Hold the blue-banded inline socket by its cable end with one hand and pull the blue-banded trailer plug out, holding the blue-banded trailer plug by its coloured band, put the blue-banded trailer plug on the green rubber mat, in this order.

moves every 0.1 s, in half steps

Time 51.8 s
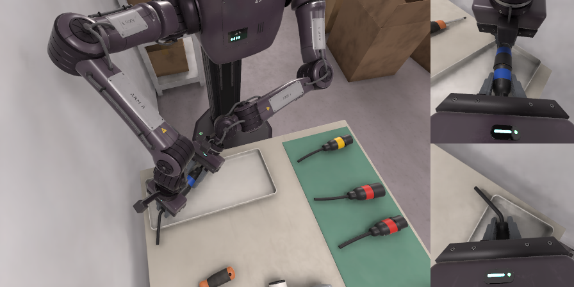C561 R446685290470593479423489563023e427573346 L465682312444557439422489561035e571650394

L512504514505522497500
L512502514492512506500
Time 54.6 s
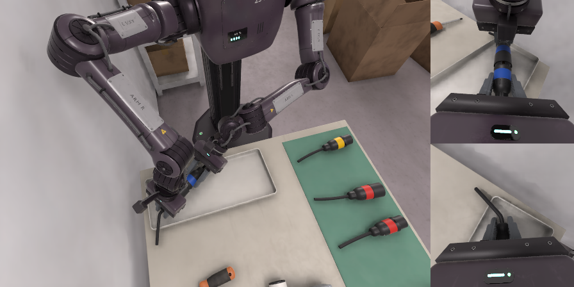C561 R445685289468592478424489564023e427573346 L467682314440552440425489565035e572656400

L510500511515488486500
L502498504512506489500
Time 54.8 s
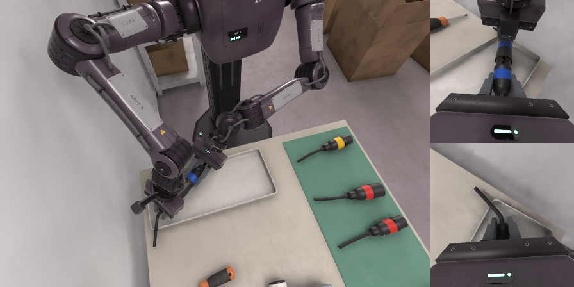C561 R445684288468592478424489564023e427573346 L468682315445558440422489561035e571656399

L497500504502522499500e497496495
L499496503489512510500
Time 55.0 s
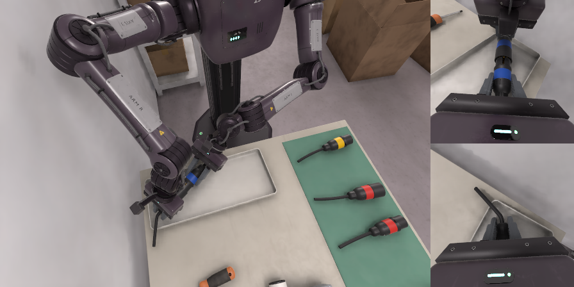C561 R444685288468592478424489564023e427574346 L467683315441559445426489567035e571655398

L504492503485490514500
L504496504496482502500
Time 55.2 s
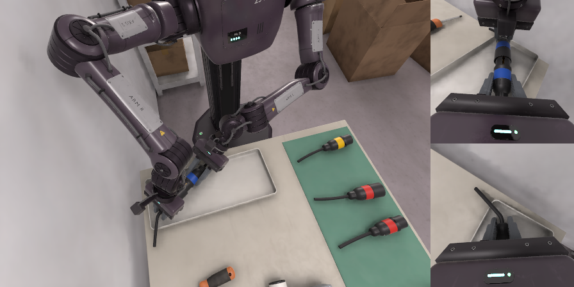C561 R445685288468592478424489564023e427573346 L468682315440553440425489565035e573657401

L504500504512486489500
L503500505509498491500
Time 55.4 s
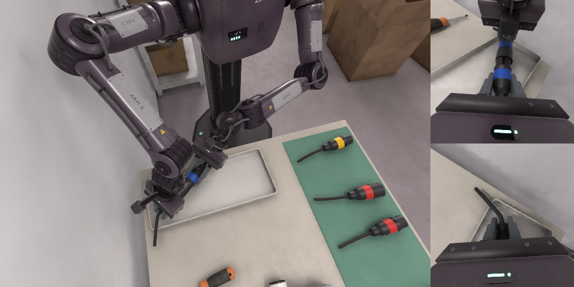C561 R445684288468592478424489564023e427573346 L468682315445558439421489561035e571657400

L504498509498510501500
L508498512496510504500
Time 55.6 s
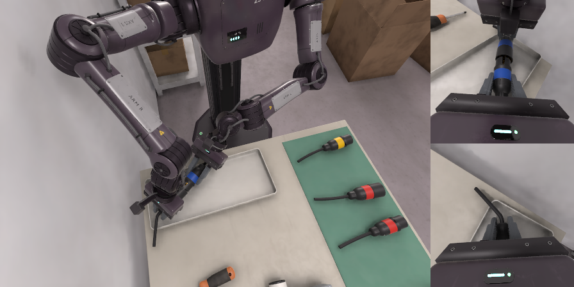C561 R444685288468592478424489564023e427574346 L468683316444558441423489563035e572657400

L510496511
hold
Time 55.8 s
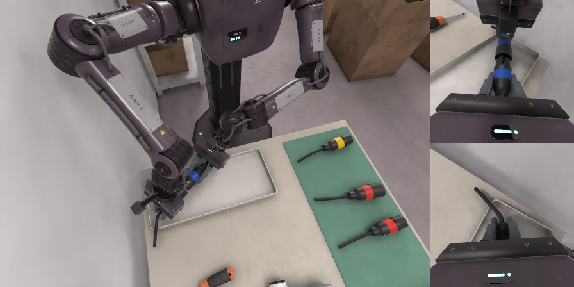C561 R445685288468592478424489564023e427573346 L469683317442557442424489565035e573657401

hold
hold
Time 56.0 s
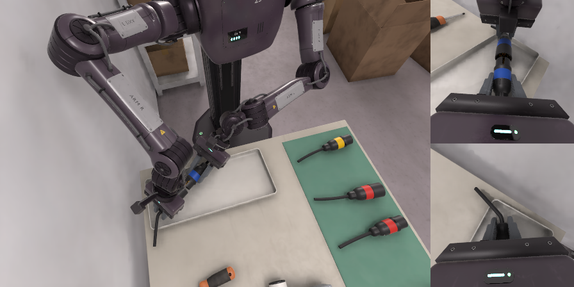C561 R444685288468592478424489564023e427573346 L469683317442557442424489564035e573657401

hold
R501504502 L509492509
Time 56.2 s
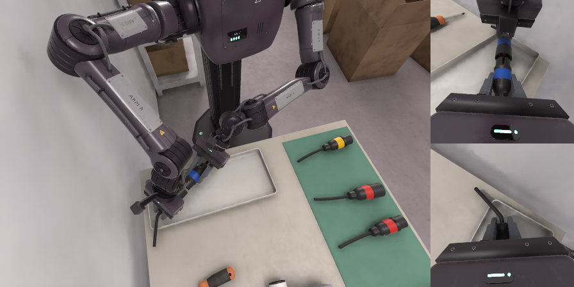C561 R444685288468592478424489564023e427573346 L469683317442557442424489564035e573657401

R501510502 L519482515
R499508503 L539470516500502500500e524504512
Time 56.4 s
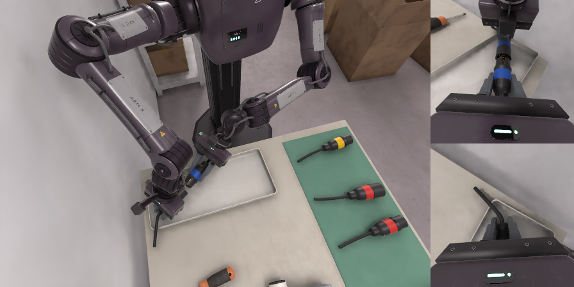C561 R444686288468592478424489564023e428574346 L471681318442557441424489564035e575657402

R501502502498500501517 L560458512500504500500
R502500504 L580458507499506498500
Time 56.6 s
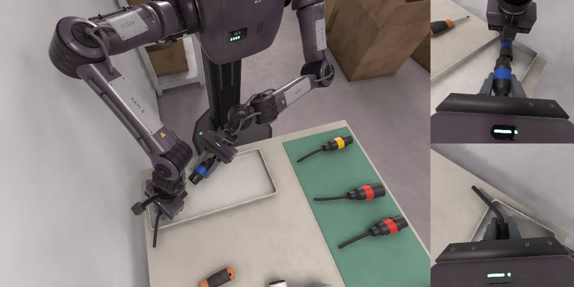C561 R444687288468592478424489564023e428574345 L477677319441557442425489565035e579658404

L591462503497510499500
L597470501497512499500
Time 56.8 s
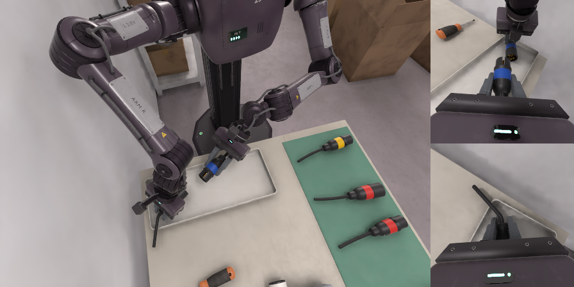C561 R444687288468592477424489564023e428574345 L487673319440556444427490568035e586656405

L598478500499512498500
L600482499496512497500e556482519
